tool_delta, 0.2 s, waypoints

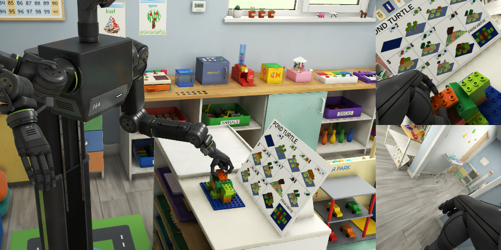R -306 489 810, 0 100 0, 63 0 -77, 81, tips 13 -10 103, 18 89 104, 3 90 105, -11 90 102, -24 88 86. L 176 828 1418, 5 99 -15, -97 2 -24, 16, tips 14 -19 91, 14 -58 92, 5 -38 53, -8 -36 47, -18 -35 43. Base. Camera 910, 2 40 92, 100 -5 0

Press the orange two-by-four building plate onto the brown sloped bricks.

R500500500t500500500 L500500498500499493486t500491496i502513494m500500500r500501501l501501501 B500500500
